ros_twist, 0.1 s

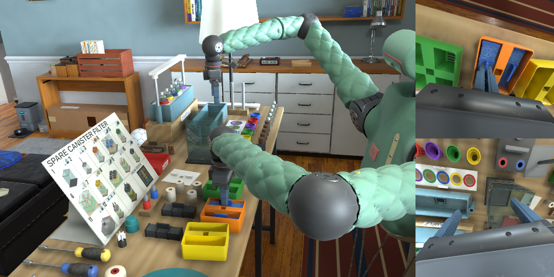R 640 -476 247, 0 0 -100, 0 100 0, 110. L 663 27 58, 0 0 -100, 33 94 0, 4. Base. Camera 755 1066 717, -4 -92 -39, -100 7 -5

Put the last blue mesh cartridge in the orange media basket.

right_twist: {linear: {x: 0.003, y: 0.002, z: -0.001}, angular: {x: 0.00, y: 0.00, z: 0.00}}
right_gripper: {position: 0.110}
left_twist: {linear: {x: 0.003, y: -0.001, z: -0.033}, angular: {x: 0.00, y: 0.00, z: 0.00}}
left_gripper: {position: 0.000}
cmd_vel: {linear: {x: 0.000, y: 0.000}, angular: {z: 0.00}}
